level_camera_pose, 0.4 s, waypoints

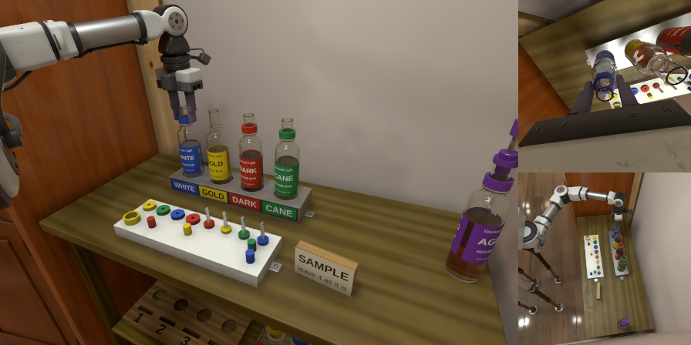R -204 242 759, 0 100 1, 86 1 -51, 41. Base. Camera 457, -2 48 88, 100 4 0
R449560440500600501586501449041 B500500500

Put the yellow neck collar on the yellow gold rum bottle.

R449559440500600501586501449052
